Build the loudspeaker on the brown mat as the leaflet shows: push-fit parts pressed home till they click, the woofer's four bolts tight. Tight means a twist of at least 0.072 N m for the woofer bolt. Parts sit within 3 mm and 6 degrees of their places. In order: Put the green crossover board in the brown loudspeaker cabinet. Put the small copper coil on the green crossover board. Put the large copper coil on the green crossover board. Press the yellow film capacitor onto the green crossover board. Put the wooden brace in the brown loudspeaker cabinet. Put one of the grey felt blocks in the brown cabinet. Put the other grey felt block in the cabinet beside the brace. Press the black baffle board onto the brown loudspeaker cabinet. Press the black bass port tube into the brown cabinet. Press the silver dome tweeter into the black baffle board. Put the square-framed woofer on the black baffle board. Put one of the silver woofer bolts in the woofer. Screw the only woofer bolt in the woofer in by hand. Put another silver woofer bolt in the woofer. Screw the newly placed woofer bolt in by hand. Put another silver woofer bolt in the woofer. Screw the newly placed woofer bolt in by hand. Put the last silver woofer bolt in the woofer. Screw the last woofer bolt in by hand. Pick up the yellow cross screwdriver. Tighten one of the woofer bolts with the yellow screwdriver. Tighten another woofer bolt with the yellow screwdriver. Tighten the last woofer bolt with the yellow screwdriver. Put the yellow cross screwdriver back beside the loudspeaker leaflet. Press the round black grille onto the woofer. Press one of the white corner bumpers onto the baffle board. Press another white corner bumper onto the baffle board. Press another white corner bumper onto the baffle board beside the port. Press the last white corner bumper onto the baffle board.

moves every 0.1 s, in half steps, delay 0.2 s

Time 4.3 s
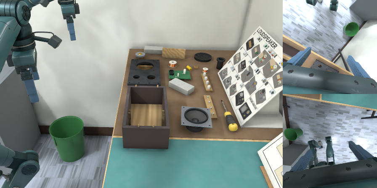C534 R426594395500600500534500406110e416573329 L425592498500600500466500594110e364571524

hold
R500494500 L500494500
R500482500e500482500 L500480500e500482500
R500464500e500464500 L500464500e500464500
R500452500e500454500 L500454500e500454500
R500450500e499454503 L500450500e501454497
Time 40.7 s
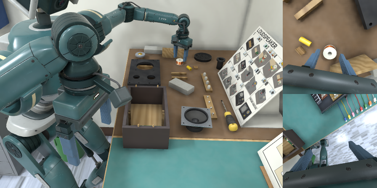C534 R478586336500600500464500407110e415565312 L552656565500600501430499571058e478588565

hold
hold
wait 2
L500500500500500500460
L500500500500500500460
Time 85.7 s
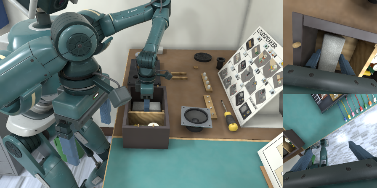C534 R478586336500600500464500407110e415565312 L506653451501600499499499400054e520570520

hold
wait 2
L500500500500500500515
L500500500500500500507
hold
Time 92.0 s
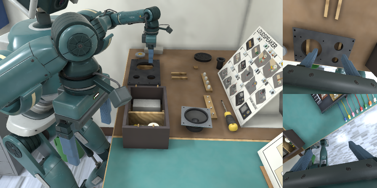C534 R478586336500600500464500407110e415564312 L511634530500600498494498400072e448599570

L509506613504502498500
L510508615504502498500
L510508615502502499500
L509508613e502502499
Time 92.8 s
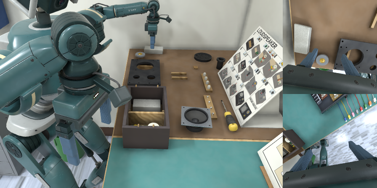C534 R478586336500600500464500407110e415564312 L514638579500600498491498400072e440592570

L509506584e532496503
L506504561e527498501
L504502531504502498500e512496501
L503502512e504500500
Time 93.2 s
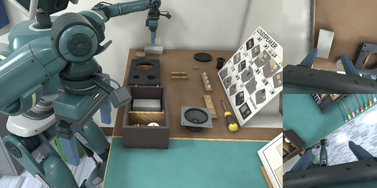C534 R478586336500600500464500407110e415565312 L515639599500600498490498400072e447592571

Le500502500
hold
hold
hold
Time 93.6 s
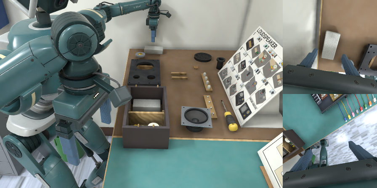C534 R478586336500600500464500407110e415565312 L515639602501600500489500401072e447591571

hold
L500520500
L502540499499498503500
L502550499
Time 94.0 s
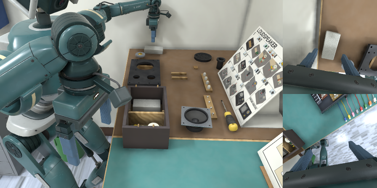C534 R478586336500600500464500407110e415565312 L515640602501600500489500401072e447591571

L504554498
L501546497
L502534499e499512498
L500518500
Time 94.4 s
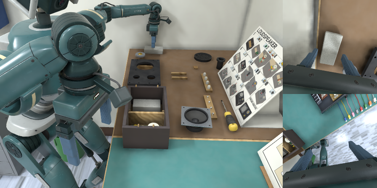C534 R478586336500600500464500407110e415565312 L516652602499600499490499400072e448592571

hold
hold
hold
hold
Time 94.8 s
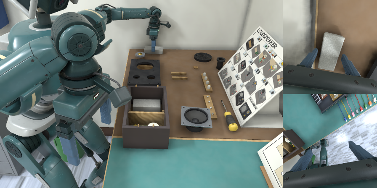C534 R478586336500600500464500407110e415565312 L516654602500600499490499400072e448593571

hold
hold
L498500501
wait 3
L500500500500500500460
L500500500500500500460
L500500500500500500460
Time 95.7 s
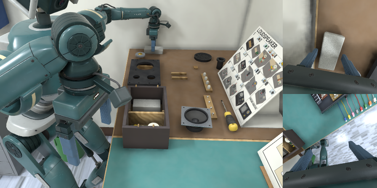C534 R478586336500600500464500407110e415565312 L515654602500600499490499400072e448593571

L500500500500500500460
L500500500500500500460
L500500500500500500490
L500484500500500500490
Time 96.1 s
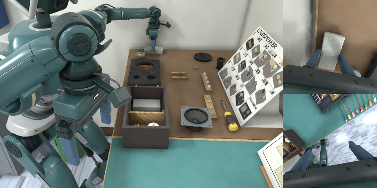C534 R478586336500600500464500407110e415565312 L515654602500600499490499400054e448593571

L499458498500500500490
L500446480
L496450449
L494462421500498500500e471504498
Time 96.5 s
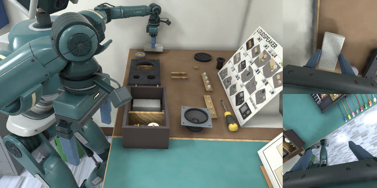C534 R478586336500600500464500407110e415565312 L515647600500600499490499400054e447592571

L494474403e472508498
L495480394498498501500e477504498
L493482391498498501500e484500499
L492482389498498501500e493504499
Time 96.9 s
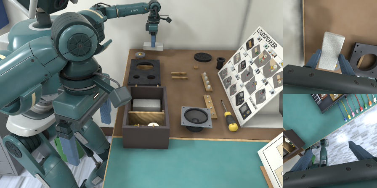C534 R478586336500600500464500407110e415565312 L514640581500600500491500400054e441593570

L491484392498498501500e500504500
L493484391498498501500e507502501
L492484389498498501500e521502501
L492482389498498501500
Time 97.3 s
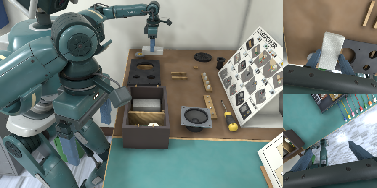C534 R478586336500600500464500407110e415565312 L513636554500600500493500400054e440593570

L493482391
L493482391498498501500
L495484390e561494502
L494484388498498501500e576496497
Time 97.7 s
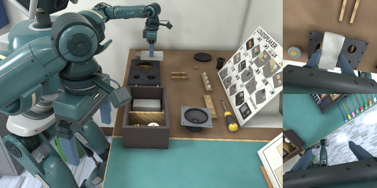C534 R478586336500600500464500407110e415565312 L511632531500600500495500400054e448591571

L492482389
L491482392498498501500
L493482391
L493482391498498501500
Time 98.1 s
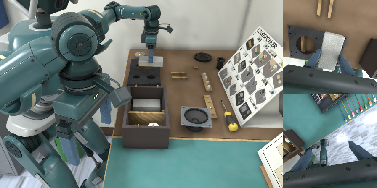C534 R478586336500600500464500407110e415565312 L510628510500600500496500400054e467589569

L493484391498498501500
L493484391
L494482392498498501500e607466426
L493482391
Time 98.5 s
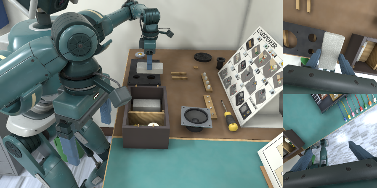C534 R478586336500600500464500407110e415565312 L508625486500600500497500400054e492583558

L491482392
L492482393497498499500
L494482392
L493484395498498501500e553470391
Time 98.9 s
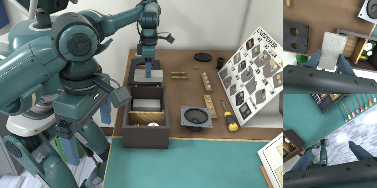C534 R478586336500600500464500407110e415565312 L507620460500600500499500400054e512576537

L493490400e540472397
L496506425
L499528465
L501532493
